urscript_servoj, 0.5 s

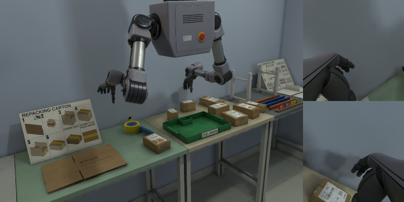R joints -6 18 101 10 -58 15, 454 -384 1003, 0 0 -100, 99 -15 0, 79, tips 15 0 124, 25 93 126, 5 94 125, -15 94 122, -38 93 108. L joints -41 24 137 -4 -42 27, 329 320 1122, 31 0 -95, -95 0 -31, 96, tips 15 12 123, 26 -105 124, 5 -106 125, -16 -106 122, -40 -102 103. Torso joints 698. Base. Camera -1044 776 1548, 83 -45 -32, -49 -87 -6
servoj([-0.1094, 0.3222, 1.7710, 0.1731, -1.0178, 0.2531]) # right
rq_move(46) # right
set_thumb([0.015, 0.000, 0.124]) # right
set_index([0.025, 0.093, 0.126]) # right
set_middle([0.005, 0.094, 0.125]) # right
set_ring([-0.015, 0.094, 0.122]) # right
set_little([-0.038, 0.093, 0.108]) # right
servoj([-0.7216, 0.4179, 2.3947, -0.0690, -0.7248, 0.4653]) # left
rq_move(0) # left
set_thumb([0.015, 0.012, 0.123]) # left
set_index([0.026, -0.105, 0.124]) # left
set_middle([0.005, -0.106, 0.125]) # left
set_ring([-0.016, -0.106, 0.122]) # left
set_little([-0.040, -0.102, 0.103]) # left
set_torso([0.698])
set_base([0.000, 0.000, 0.0000])

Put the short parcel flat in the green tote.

servoj([-0.0993, 0.2944, 1.6997, 0.1581, -0.9583, 0.2317]) # right
set_index([0.025, 0.094, 0.126]) # right
set_middle([0.005, 0.093, 0.125]) # right
servoj([-0.7226, 0.4187, 2.3926, -0.0702, -0.7217, 0.4676]) # left
set_base([0.000, 0.000, -0.0003])
